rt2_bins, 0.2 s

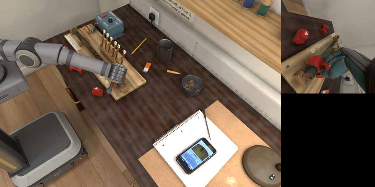R 531 -270 76, 40 6 -91, -9 100 3, 27, tips 13 20 104, 18 59 105, 4 60 105. Base. Camera 238 -854 884, 33 45 -83, 80 -60 0

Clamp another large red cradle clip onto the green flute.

0 122 127 144 129 130 126 168 128 128 128 128 128 128 128 128 128 128 128 128
